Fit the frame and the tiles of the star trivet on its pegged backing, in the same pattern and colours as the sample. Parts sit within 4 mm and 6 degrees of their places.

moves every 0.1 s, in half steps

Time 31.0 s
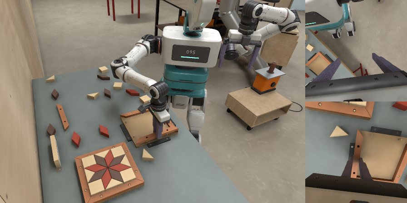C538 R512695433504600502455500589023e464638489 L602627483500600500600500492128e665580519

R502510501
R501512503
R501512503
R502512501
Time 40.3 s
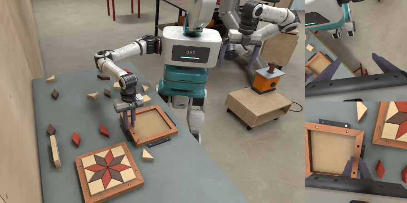C538 R478695444500600500411500455023e439638508 L602627483500600500600500492128e664580519

R500508500
R500510500
R500512500
R500514500
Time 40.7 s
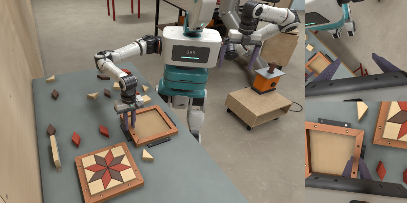C538 R478697444501600500411500455023e439639508 L602627483500600500600500492128e664580519

R500510500
R500508500
R500506500502500501510
R500502500502500501506
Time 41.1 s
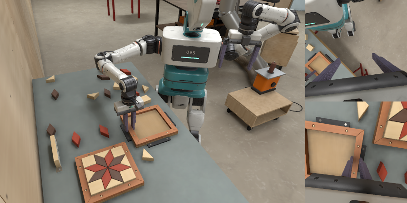C538 R478699444500600500411500455023e439639508 L602627483500600500600500492128e664580519

hold
R498502499500500500500
hold
R500500500
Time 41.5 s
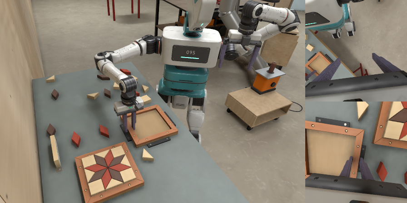C538 R478699444500600500411500455029e439639508 L602627483500600500600500492128e664580519

hold
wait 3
R500484500
R500464500500500500523
R493440500
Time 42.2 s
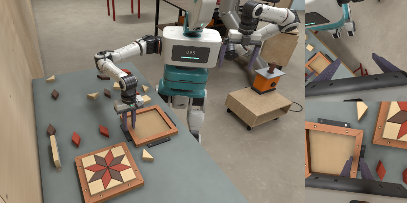C538 R478695444500600500411500455029e439638508 L602627483500600500600500492128e664580519

R479424499497502498500
R452438498493506496500
R423464499489510495500
R392484496485514493500
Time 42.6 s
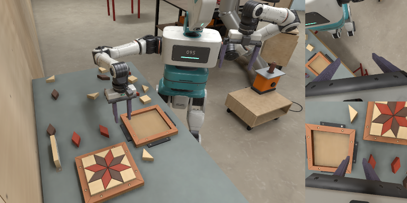C538 R468682443502600494409500459052e435634513 L602627483500600500600500492128e664580519

R371494495481516493500
R361500496479516492500
R359500495478516493500
R359500495479516496500
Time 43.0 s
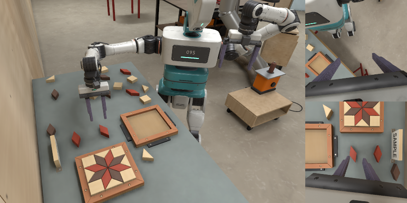C538 R438682442507597479404501471052e426635529 L602627483500600500600500492128e665580519

R359498495479516496500
R358498494477518495500e487498539
R359498495479518496500e491494525
R364500495479516499500
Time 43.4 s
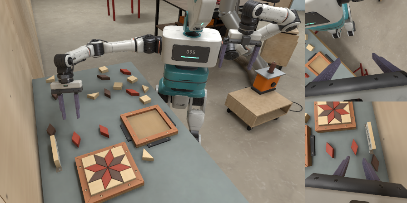C538 R406681441507592462401501484052e423635537 L602627483500600500600500492128e665580519

R377504494479514499500
R404522495484512499500
R435538495490508501500
R467536496494504501500
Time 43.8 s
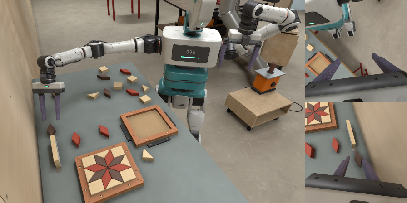C538 R384685441505587451400501492052e424636534 L602627483500600500600500492128e665580519

R490528496
R498516499499502502500
hold
hold
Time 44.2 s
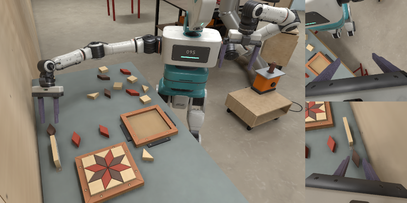C538 R383689440503586450400500493052e424638535 L602627483500600500600500492128e665580519

hold
R500492500
R500484500
R501484498
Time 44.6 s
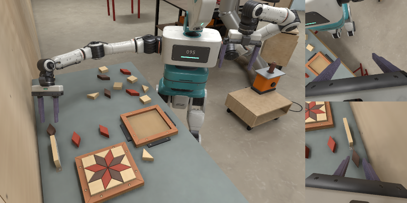C538 R383688440503587450400500493052e424637535 L602627483500600500600500492128e665580519

R501490498500502500500
R500500500
R499510502
R500514500
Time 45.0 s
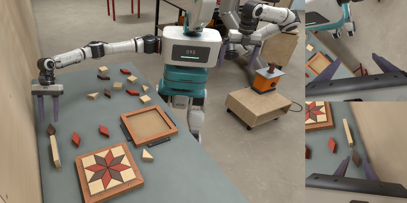C538 R383687440503587450400500494052e424637535 L602627483500600500600500492128e665580519

R500514500
hold
hold
R500500500
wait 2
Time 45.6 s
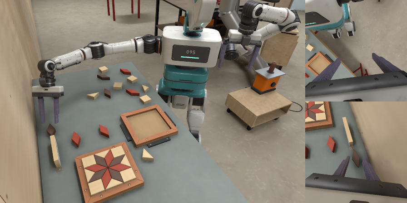C538 R383689440503586450400500494052e424638535 L602627483500600500600500492128e665580519

R500492500
R500486500
R500486500
R501490498
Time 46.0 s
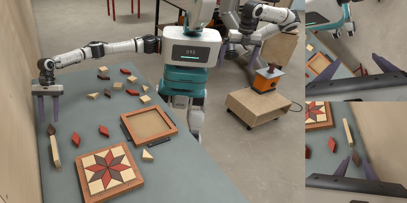C538 R383687440503587450400500494052e424637535 L602627483500600500600500492128e665580519

R501500498
R500510500
R500514500
R500512500
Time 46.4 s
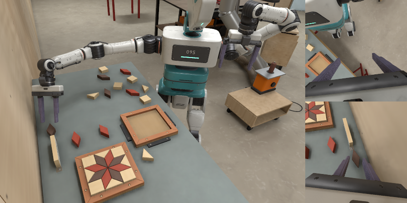C538 R383688440503586450400500494052e424638535 L602627483500600500600500492128e665580519

R500508500
hold
hold
hold
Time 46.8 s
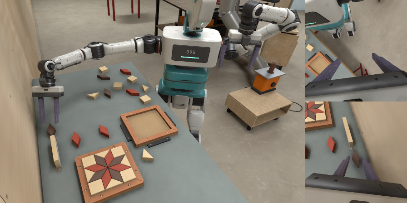C538 R383689440503586450400500494052e424638535 L602627483500600500600500492128e665580519

R500512493
R500524486
R502530482
R501528484
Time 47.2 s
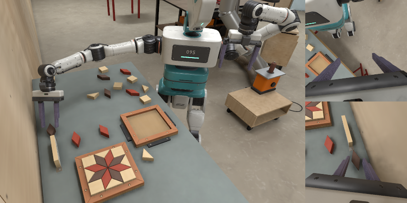C538 R383694437503587450400500494052e425639532 L602627483500600500600500492128e665580519

R500522488
R501514491
hold
hold
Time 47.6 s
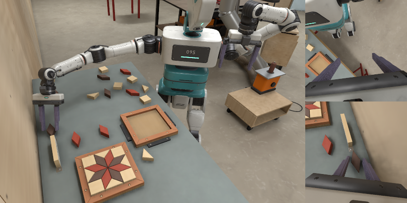C538 R383697436503587450400500494052e426640530 L602627483500600500600500492128e665580519

R500500500500500500473
hold
hold
hold
hold
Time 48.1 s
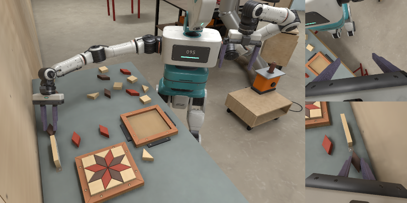C538 R383697436503587450400500494035e426640530 L602627483500600500600500492128e665580519

hold
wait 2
R500484500
R500464500
R500444500
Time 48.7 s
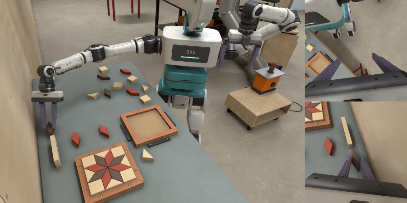C538 R383692436503587450400500494035e426639530 L602627483500600500600500492128e665580519

R502434501
R516450501
R537474502500496500500
R563490504500494500500
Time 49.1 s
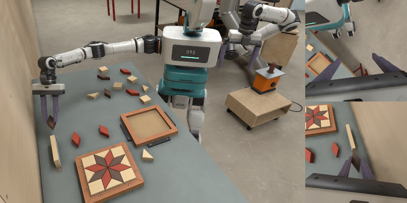C538 R389682436503587450400500492035e425636532 L602627483500600500600500492128e665580519

R594498509500492500500
R619502510501488498500
R635502511501486498500
R640500509501486498500
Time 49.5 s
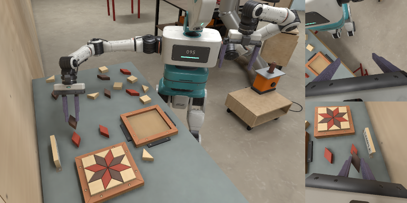C538 R415683438507587451401499484035e421637544 L602627483500600500600500492128e665580519

R640500509499486497500
R639500511499486497500
R637500510501486498500
R638500508501486498500e502496478
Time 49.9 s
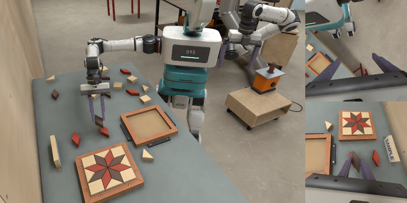C538 R446683441512587452403499475035e421637546 L602627483500600500600500492128e665580519

R640500509501486498500
R637498510501486498500
R637500510501486498500
R637500510499488497500
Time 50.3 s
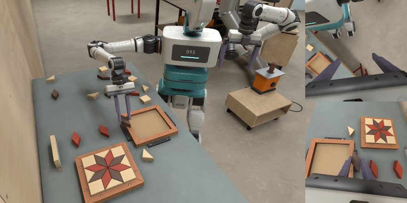C538 R477683443517587453406500465035e423637537 L602627483500600500600500492128e665580519

R637500510498488499500
R630500510500488500500e529502426
R619502510501488498500
R593508506501490498500
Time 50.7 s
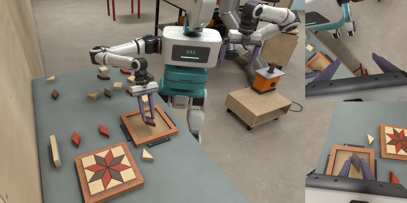C538 R504683445521587455410500457035e430638521 L602627483500600500600500492128e665580519

R563518504500494500500
R531522503
R511518502
R502510501
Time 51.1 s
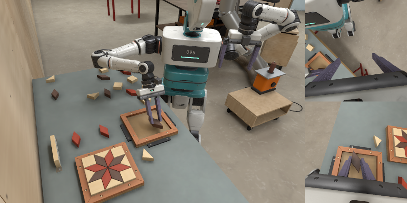C538 R511687446522587455410500456035e433641516 L602627483500600500600500492128e665580519

R500504500500498500500
hold
hold
hold
R498502499
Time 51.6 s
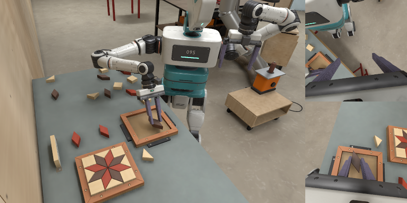C538 R511687446522587455411500455035e433641516 L602627483500600500600500492128e665580519

R498504499
R500508500
R500510500
R500510500
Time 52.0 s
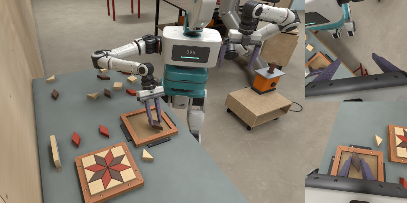C538 R511689446522587456411500455035e433641516 L602627483500600500600500492128e665580519

R500510500
R500510500
R500510500
R500510500
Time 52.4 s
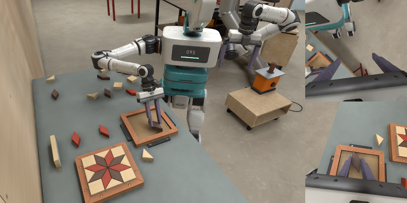C538 R511691446522587455411500455035e433642516 L602627483500600500600500492128e665580519

R500512500
R500512500
R500510500
R500508500
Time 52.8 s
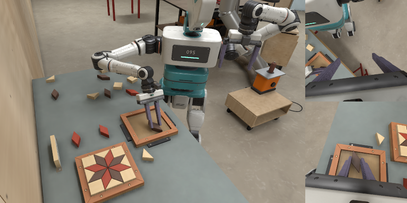C538 R511694446522587455411500455035e433643517 L602627483500600500600500492128e665580519

R500508500500500500510
R500504500500500500506
R500504500
hold
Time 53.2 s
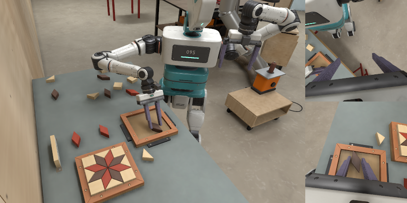C538 R511695446522587455411500455045e433644517 L602627483500600500600500492128e665580519

hold
hold
hold
hold
R500484500
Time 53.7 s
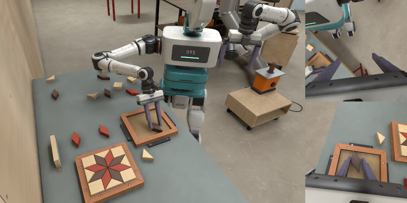C538 R511694446522587456411500455041e433644517 L602627483500600500600500492128e665580519

R497466501500500500511
R488450509500502500500
R472442518500504500500
R448458534503508499500
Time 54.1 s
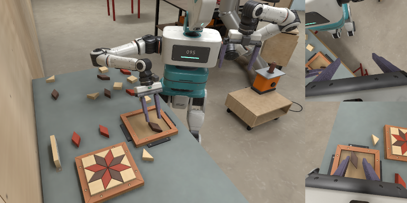C538 R506683449521587455410500457052e431640519 L602627483500600500600500492128e665580519

R423482548503512499500
R404496560503514502500
R391500569503516502500
R387502571504518500500
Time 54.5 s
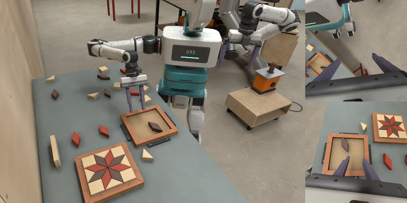C538 R484682462516588454405500468052e422637542 L602627483500600500600500492128e665580519

R387502571504518500500
R387500571503518502500
R386502573505518503500
R385502572506518501500e524482624
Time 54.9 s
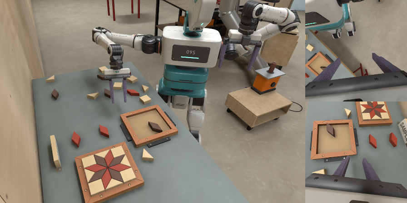C538 R459682478509589455402500481052e421630573 L602627483500600500600500492128e665580519

R386502570504518500500e533492613
R387502571504518500500e539492597
R386502573504518500500e541492585
R386500573504518500500e539498569
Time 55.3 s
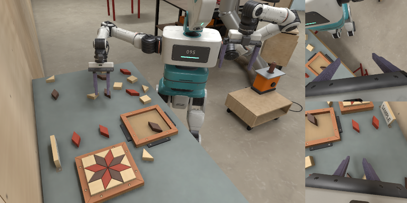C538 R433682494503590457400501495052e430629596 L602627483500600500600500492128e665580519

R386500573506518501500
R387502571506520501500
R387502571504520500500
R386500573503518502500e518502523
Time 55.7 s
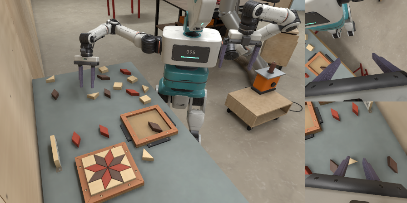C538 R408682510497591459400501509052e437628607 L602627483500600500600500492128e665580519

R388500574503518502500e512504515
R389502572504518500500e504500505
R387502571504518500500e496500495
R387502571504518500500e488500485
